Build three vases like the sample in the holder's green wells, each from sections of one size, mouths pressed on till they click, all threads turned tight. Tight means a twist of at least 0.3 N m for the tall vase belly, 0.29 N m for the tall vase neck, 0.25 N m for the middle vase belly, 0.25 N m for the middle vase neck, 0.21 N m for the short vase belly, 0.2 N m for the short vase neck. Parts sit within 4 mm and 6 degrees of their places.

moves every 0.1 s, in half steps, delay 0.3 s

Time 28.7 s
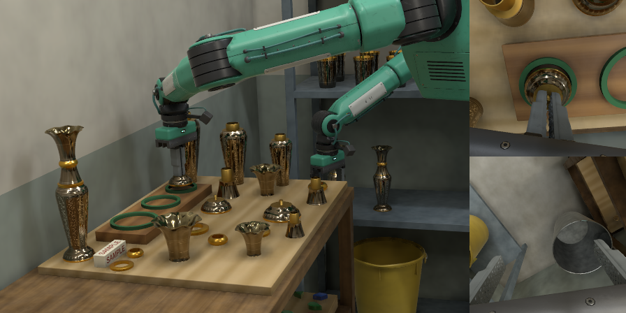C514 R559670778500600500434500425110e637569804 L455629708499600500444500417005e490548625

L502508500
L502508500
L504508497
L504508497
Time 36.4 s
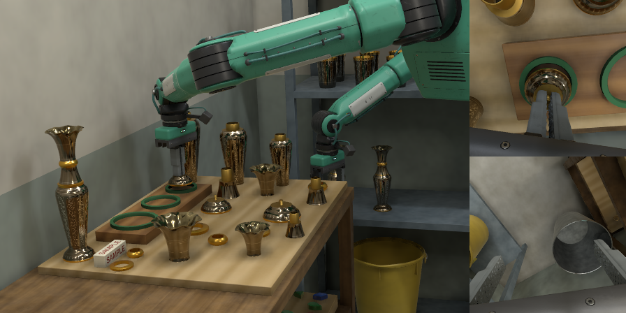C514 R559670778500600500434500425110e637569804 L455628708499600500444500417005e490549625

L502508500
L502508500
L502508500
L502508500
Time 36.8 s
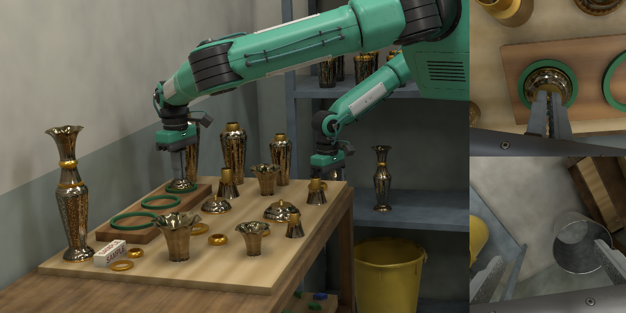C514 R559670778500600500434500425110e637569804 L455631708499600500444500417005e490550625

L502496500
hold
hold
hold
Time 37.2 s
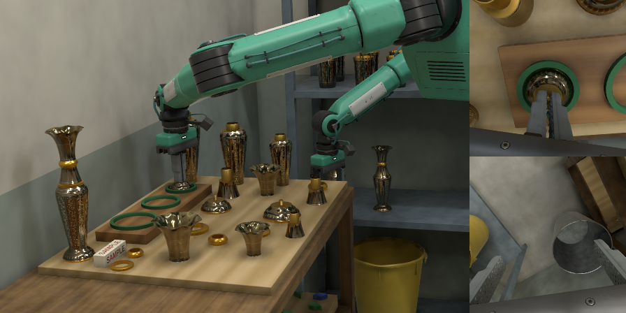C514 R560670778500600500434500425110e637569804 L455632708499600500444500417005e490551625

hold
hold
L502494500
L502488500
L502484500
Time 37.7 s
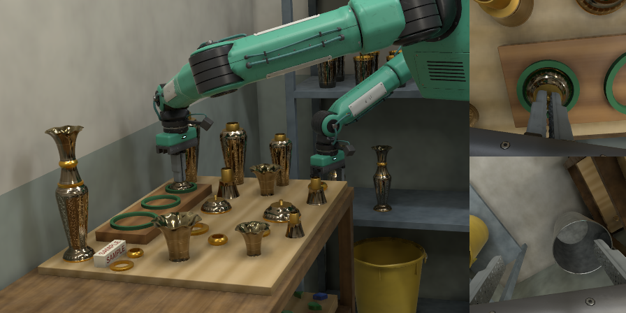C514 R559670778500600500434500425110e637569804 L455632708499600500444500417005e490551625

L504482499
L504484499
L502486500
L502490500
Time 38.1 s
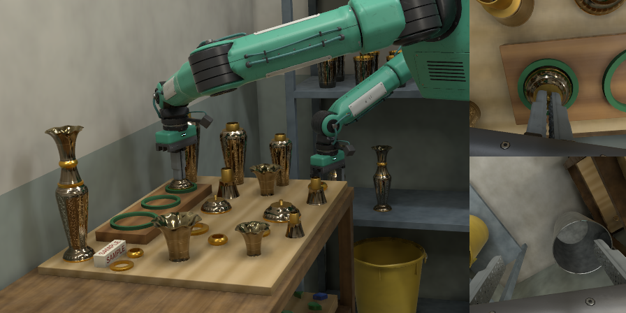C514 R559670778500600500434500425110e637569804 L455630708499600500444500417005e490550624

hold
hold
hold
L504500501
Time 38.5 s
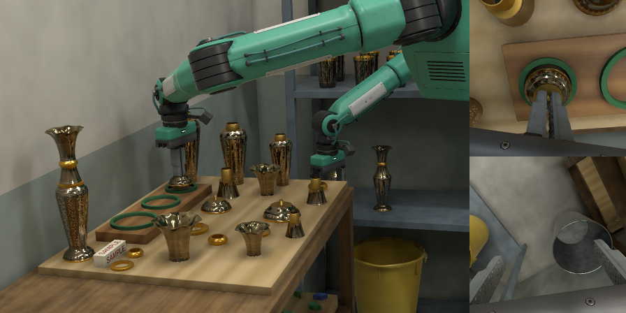C514 R559670778500600500434500425110e637569804 L455628708499600500444500417005e490549624

L504502501
L502506500
L502508500
L502508500
L502508500
L504508497
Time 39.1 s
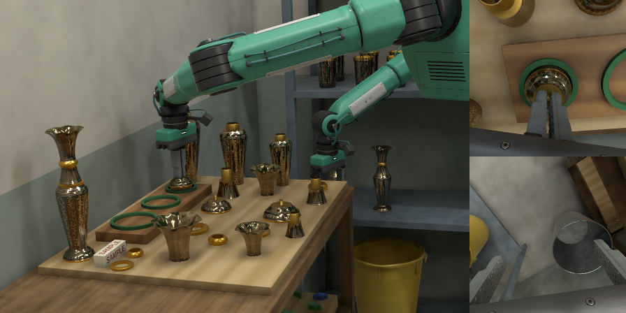C514 R559670778500600500434500425110e637569804 L455630708499600500444500417005e490550625

L502496500
hold
hold
hold
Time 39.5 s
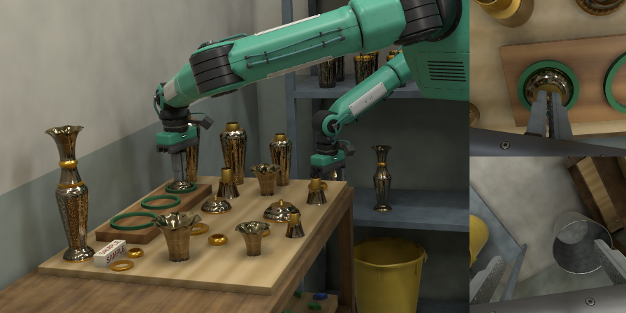C514 R559670778500600500434500425110e637569804 L455631708499600500444500417005e490551625

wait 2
L504494499
L504490499
L502488500
L502488500
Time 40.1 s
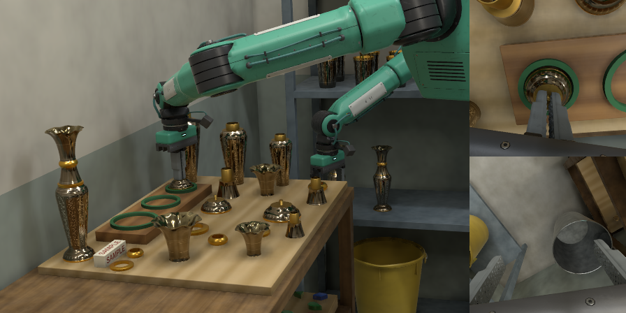C514 R559670778500600500434500425110e637569804 L455630708499600500444500417005e490551625

L502488500
L504490499
L504492499
hold
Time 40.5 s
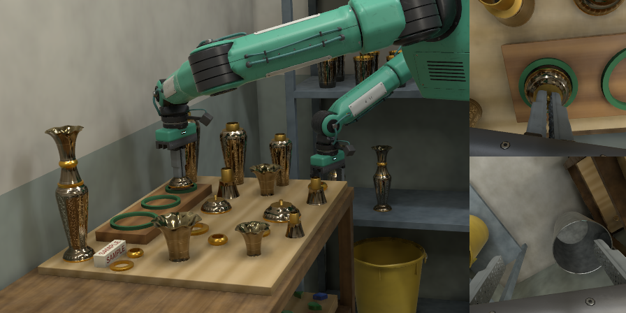C514 R559670778500600500434500425110e637569804 L455628708499600500444500417005e490550624

hold
hold
L502500500
L502502500
L502504500
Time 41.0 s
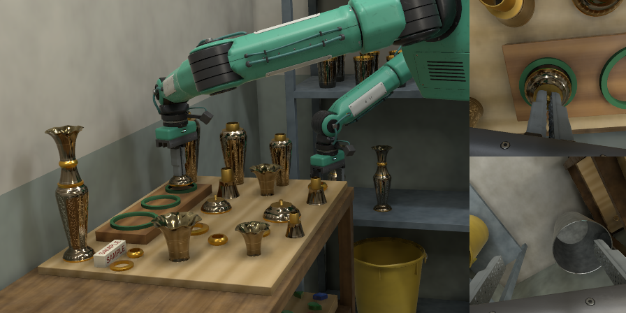C514 R559670778500600500434500425110e637569804 L455628708499600500444500417005e490550624

L502506500
L502508500
L502510500
L502510500
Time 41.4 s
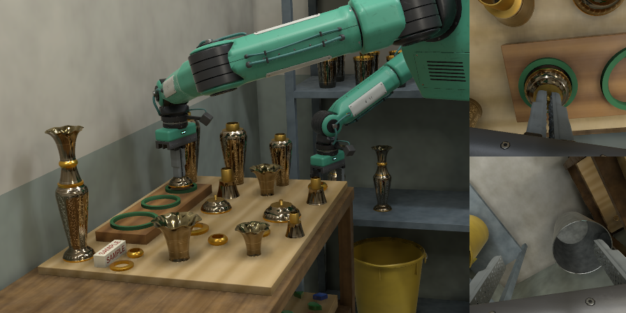C514 R559670778500600500434500425110e637569804 L455629708499600500444500417005e490550624

L502496500
hold
hold
hold
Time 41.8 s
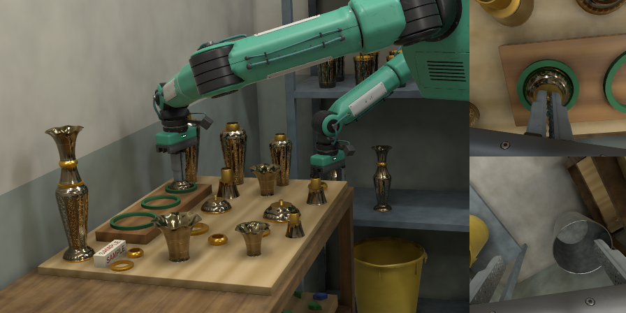C514 R559670778500600500434500425110e637569804 L455631708499600500444500417005e490551625

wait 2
L504494499
L504492499
L502490500
L502488500
L502488500
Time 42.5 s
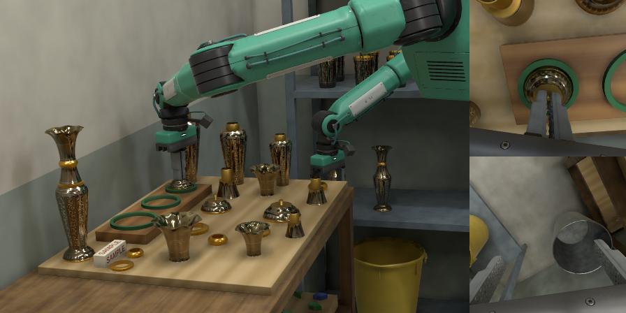C514 R559670778500600500434500425110e637569804 L455630708499600500444500417005e490551625

L502490500
L504492499
hold
hold
